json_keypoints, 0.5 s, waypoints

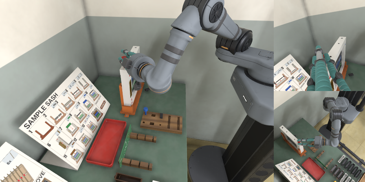R 651 -58 1123, 58 -80 -15, -66 -57 50, 27. Base. Camera 478 600 1468, 14 -76 -64, -99 -15 -3
{"arm": {"points": [582.1, 38.6, 1140.9, 667.1, -44.4, 1111.5, 635.8, -71.2, 1135.0]}, "base": [0.0, 0.0, 0.000]}

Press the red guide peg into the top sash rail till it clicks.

{"arm": {"points": [581.4, 38.5, 1125.9, 657.4, -52.1, 1103.0, 644.3, -63.4, 1112.9]}, "base": [0.0, 0.1, 0.000]}
